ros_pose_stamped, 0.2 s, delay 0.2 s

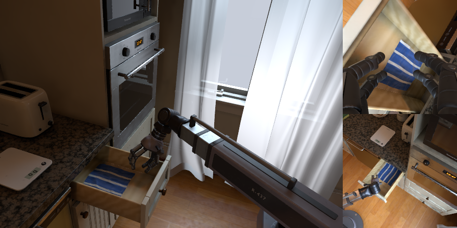R 636 -208 892, 33 41 -85, 66 55 52, 49, tips 18 -32 147, 18 32 147, -18 32 146, -18 -32 147. Camera 307 539 1649, 23 -82 -52, -94 -32 8
pose: {position: {x: 0.6363, y: -0.2084, z: 0.8922}, orientation: {x: 0.394, y: 0.878, z: 0.263, w: 0.070}}
gripper: {position: 0.0487}
thumb: {thumb_x: 0.0184, thumb_y: -0.0322, thumb_z: 0.1469}
index: {index_x: 0.0184, index_y: 0.0324, index_z: 0.1470}
middle: {middle_x: -0.0184, middle_y: 0.0320, middle_z: 0.1465}
ring: {ring_x: -0.0184, ring_y: -0.0322, ring_z: 0.1467}

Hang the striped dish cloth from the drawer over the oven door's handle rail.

pose: {position: {x: 0.6755, y: -0.2102, z: 0.8716}, orientation: {x: 0.513, y: 0.840, z: 0.171, w: 0.048}}
gripper: {position: 0.0488}
thumb: {thumb_x: 0.0184, thumb_y: -0.0323, thumb_z: 0.1469}
index: {index_x: 0.0184, index_y: 0.0325, index_z: 0.1469}
middle: {middle_x: -0.0184, middle_y: 0.0322, middle_z: 0.1467}
ring: {ring_x: -0.0184, ring_y: -0.0321, ring_z: 0.1470}
